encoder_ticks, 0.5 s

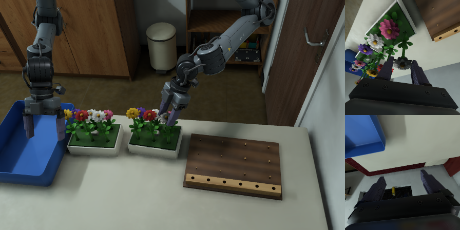R joints -13 19 -13 121 -8 -71 29, 452 -219 1041, 57 0 -82, 0 100 0, 94. L joints -18 38 -21 125 -49 -50 41, 294 148 978, 29 -34 -89, 77 64 0, 47. Torso joints 639. Base. Camera 964 294 1787, -64 -12 -76, -12 99 -5
1900,2261,1903,3429,1960,1244,2383,94,1842,2481,1810,3467,1486,1484,2514,47,639,0,0,2048

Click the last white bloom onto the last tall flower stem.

1900,2258,1906,3433,1956,1239,2382,94,1865,2475,1807,3468,1432,1459,2561,62,637,0,0,2048
